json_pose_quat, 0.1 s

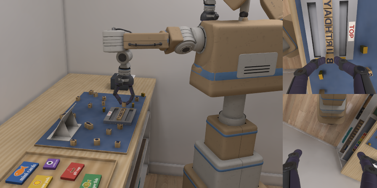R 346 -12 351, 0 0 -100, 0 100 0, 126, tips 0 -74 146, 0 74 147. L 225 487 67, 0 1 -100, 43 90 1, 15, tips 0 16 146, 0 -16 146. Base. Camera -1132 835 629, 89 -29 -35, -30 -95 2
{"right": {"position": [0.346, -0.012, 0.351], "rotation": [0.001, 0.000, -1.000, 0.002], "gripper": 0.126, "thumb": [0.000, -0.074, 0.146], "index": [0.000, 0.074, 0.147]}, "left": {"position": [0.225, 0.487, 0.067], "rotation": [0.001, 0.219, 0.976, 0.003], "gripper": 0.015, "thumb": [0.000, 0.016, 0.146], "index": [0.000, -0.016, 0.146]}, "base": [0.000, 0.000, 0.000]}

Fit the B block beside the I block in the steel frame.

{"right": {"rotation": [0.000, 0.000, -1.000, 0.001]}, "left": {"position": [0.226, 0.488, 0.066], "rotation": [0.001, 0.218, 0.976, 0.003], "gripper": 0.000, "thumb": [0.000, 0.008, 0.143], "index": [0.000, -0.004, 0.141]}}
